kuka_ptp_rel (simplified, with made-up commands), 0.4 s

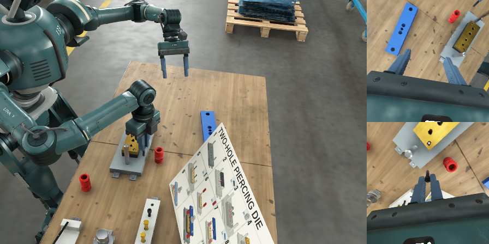R joints 79 21 -73 85 -102 102 -105, 504 -79 129, 0 -1 -100, 25 97 0, 12. L joints 71 65 -57 110 -85 76 -12, 482 233 212, 31 -44 -84, -81 -58 0, 72. Torso joints 377. Base. Camera 876 -784 925, -24 71 -66, 93 37 6

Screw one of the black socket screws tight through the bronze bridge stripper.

R: PTP_REL {A1 2.90, A2 -8.78, A3 -5.72, A4 5.50, A5 3.63, A6 -2.11, A7 -17.35}
R: GRIP(0.4)
